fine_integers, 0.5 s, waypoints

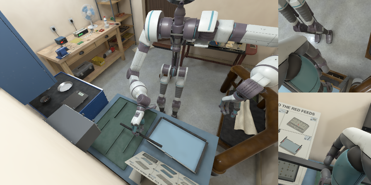R 730 -85 127, 55 22 -80, 83 -27 49, 2, tips 24 42 133, 27 72 136, 9 56 79. L 413 464 209, 39 24 -89, 69 56 46, 25, tips 21 -35 153, 30 -81 155, 6 -81 155. Base. Camera 1038 142 992, -59 -33 -74, -38 92 -10
73041,-8472,12729,21923,17738,8850,150,2412,4224,13296,2682,7224,13569,885,5606,7853,41325,46354,20919,12307,25443,5848,2524,2141,-3538,15326,2996,-8097,15493,575,-8106,15460,0,0,0

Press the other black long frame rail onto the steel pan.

75195,10050,8240,27002,18995,3846,46,2552,5178,12871,2846,6280,13085,888,5607,7844,41354,46373,20874,12308,25439,5840,2499,2160,-3556,15342,2993,-8099,15496,550,-8107,15485,17,-5,0
